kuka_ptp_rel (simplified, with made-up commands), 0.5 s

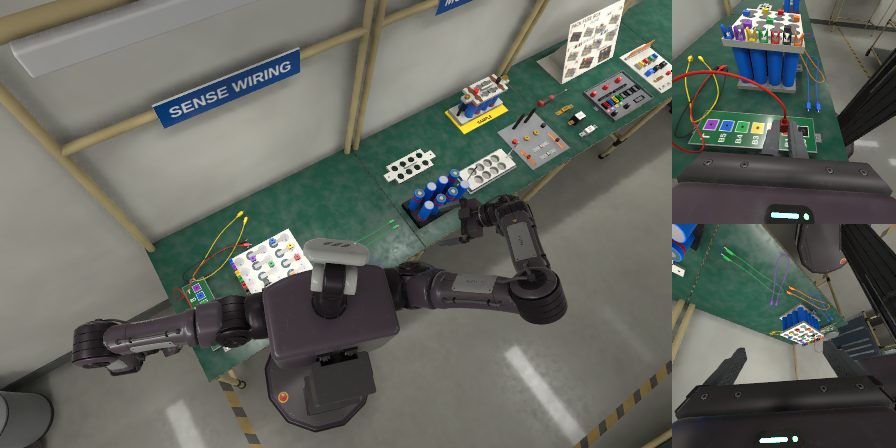R joints 32 147 -62 122 -19 68 46, 268 -418 448, 23 63 -74, -94 34 0, 110. L joints -14 96 -76 90 33 56 -140, 181 417 131, 28 -78 -55, -94 -34 0, 11. Torso joints 831. Base. Camera -156 91 1560, 40 -15 -91, -21 -97 7

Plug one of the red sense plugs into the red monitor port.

L: PTP_REL {A1 1.16, A2 -9.26, A3 2.19, A4 -8.98, A5 -6.73, A6 1.36, A7 -4.37}
L: GRIP(0.0)
